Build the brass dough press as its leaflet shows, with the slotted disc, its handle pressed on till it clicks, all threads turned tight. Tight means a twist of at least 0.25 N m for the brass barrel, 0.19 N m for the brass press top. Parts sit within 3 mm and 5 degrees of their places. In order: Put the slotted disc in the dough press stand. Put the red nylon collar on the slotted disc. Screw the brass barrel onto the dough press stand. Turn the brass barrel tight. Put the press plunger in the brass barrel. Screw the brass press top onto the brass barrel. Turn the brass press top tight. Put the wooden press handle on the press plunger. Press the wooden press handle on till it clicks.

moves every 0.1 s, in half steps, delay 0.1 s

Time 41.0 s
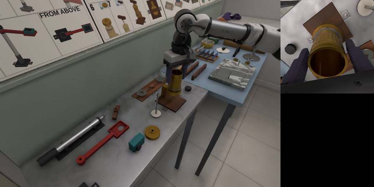C540 R538595384500600499422500437062e626553370

R500500500500390500500
R500500500500428500500
R500500500500470500500
R500500500
hold
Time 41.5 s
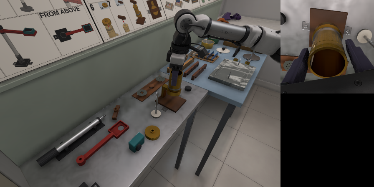C540 R538596384500600499465499406062e625555371

hold
R500500500502500499483
hold
hold
hold
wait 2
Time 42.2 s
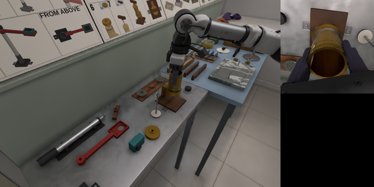C540 R538596384501600500465500406051e625554371

R500500500500526500500
R500500500500568500494
R500500500500602500500
R500500500500616500500
R500500500500618500500
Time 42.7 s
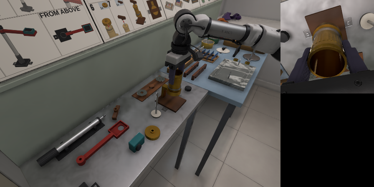C540 R538596384501600500418500443051e626553370

R500500500500618500500
R500500500500618500500
R500500500500618500500
R500500500500618500500
R500500500500618500500
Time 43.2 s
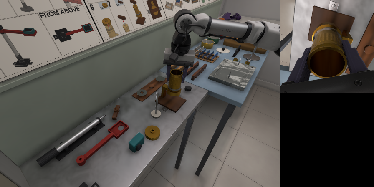C540 R538596384501600499409501541051e626549370

R500500500500618500500
R500500500500616500500
R500500500500616500500
R500500500500618500500
R500500500500618500500
